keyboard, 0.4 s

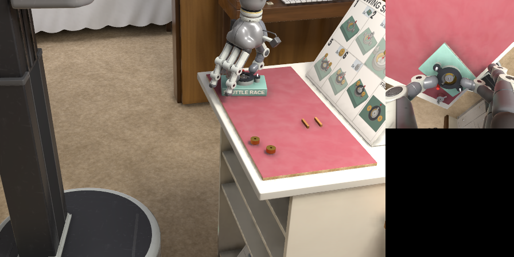R 145 662 1412, -5 100 6, -73 0 -69, 47, tips 0 -37 159, 30 95 176, 0 33 161, -30 95 176. Base. Camera 717, 0 51 86, 100 1 0

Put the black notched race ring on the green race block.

> z7 thumb 0 -9 8 index 0 2 -1 middle 0 14 8 ring 0 2 -1
